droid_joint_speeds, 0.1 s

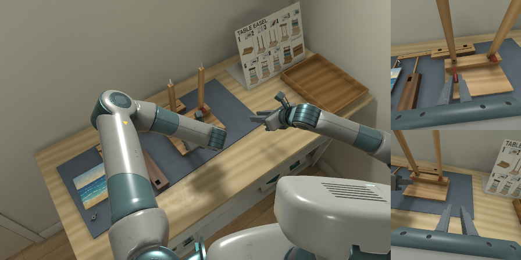R joints 52 45 -62 121 -140 67 -141, 653 -144 170, 60 34 -72, 50 -87 1, 26. L joints 90 17 -124 109 -137 86 -44, 651 140 95, 59 33 -73, 50 -87 0, 15. Torso joints 774. Base. Camera 9 172 1061, 56 -6 -82, -12 -99 -1

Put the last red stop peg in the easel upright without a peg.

[0.00, 0.00, 0.00, 0.00, 0.01, -0.01, 0.00, 0.79, -0.02, -0.01, -0.04, -0.06, -0.08, -0.01, -0.02, 1.00, -0.001, 0.000, 0.000, 0.00]
